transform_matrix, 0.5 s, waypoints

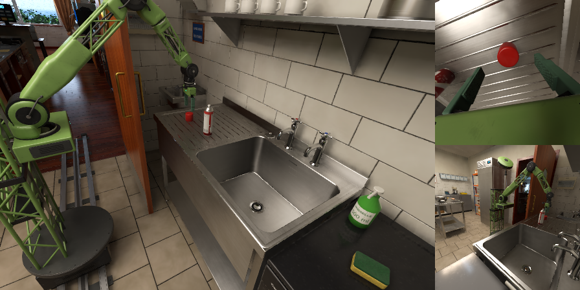R 871 1 102, 0 0 -100, 11 99 0, 104. Base. Camera 229 -1173 622, 52 67 -52, 81 -58 7
matrix: -0.994 0.113 -0.004 0.871 0.113 0.994 0.001 0.001 0.004 0.001 -1.000 0.102; gripper: 0.104
base: 0.000 0.000 0.000

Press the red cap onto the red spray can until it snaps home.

matrix: -0.994 0.112 -0.005 0.872 0.112 0.994 -0.001 0.001 0.005 -0.002 -1.000 0.089
